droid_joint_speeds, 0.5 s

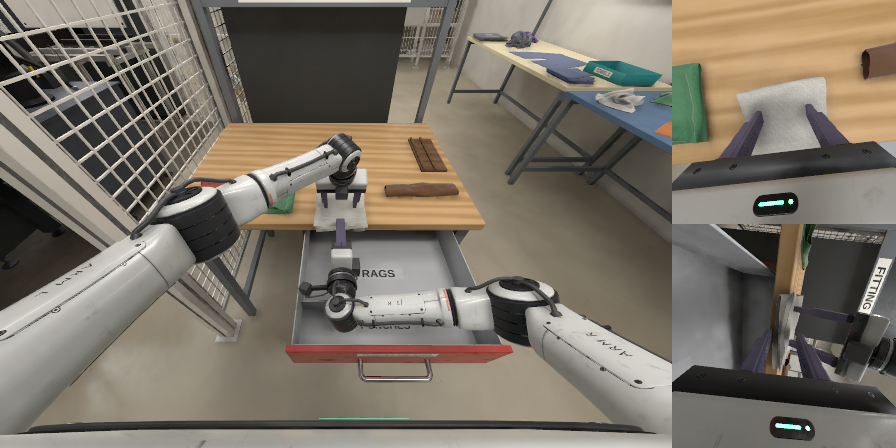R joints 48 12 -102 86 -34 -82 19, 570 -13 865, 99 0 -16, 16 0 99, 46. L joints 74 -7 -79 38 53 -70 49, 668 -14 879, 39 0 -92, 1 -100 0, 80. Torso joints 405. Base. Head 0 49. Camera 148 0 1371, 66 0 -75, 0 -100 0

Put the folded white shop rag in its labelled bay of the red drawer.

[0.02, -0.01, 0.02, -0.04, -0.03, 0.02, 0.01, 0.64, 0.00, 0.00, 0.00, 0.00, 0.00, 0.00, 0.00, 0.38, 0.000, 0.000, 0.000, 0.000, 0.00, 0.00]
